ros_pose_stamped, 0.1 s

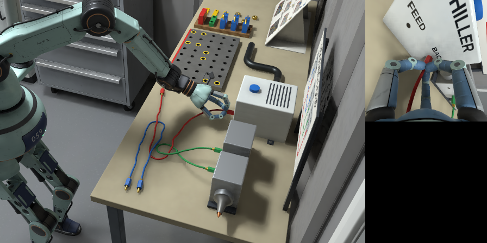R 724 263 58, 91 1 -41, 21 -87 44, 3, tips 0 -10 133, 5 3 129, -11 5 133. Base. Camera 839 -857 1053, -18 70 -69, 96 28 4
pose: {position: {x: 0.7236, y: 0.2627, z: 0.0583}, orientation: {x: 0.812, y: 0.214, z: 0.526, w: 0.133}}
gripper: {position: 0.0029}
thumb: {thumb_x: 0.0000, thumb_y: -0.0099, thumb_z: 0.1334}
index: {index_x: 0.0054, index_y: 0.0032, index_z: 0.1294}
middle: {middle_x: -0.0111, middle_y: 0.0052, middle_z: 0.1331}
base: {forward: 0.0000, left: 0.0000, turn_left: 0.000}

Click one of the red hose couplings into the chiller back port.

pose: {position: {x: 0.7213, y: 0.2616, z: 0.0592}, orientation: {x: 0.812, y: 0.213, z: 0.527, w: 0.133}}
gripper: {position: 0.0000}
thumb: {thumb_x: 0.0000, thumb_y: 0.0046, thumb_z: 0.1223}
index: {index_x: -0.0068, index_y: -0.0042, index_z: 0.1192}
middle: {middle_x: 0.0074, middle_y: -0.0045, middle_z: 0.1179}
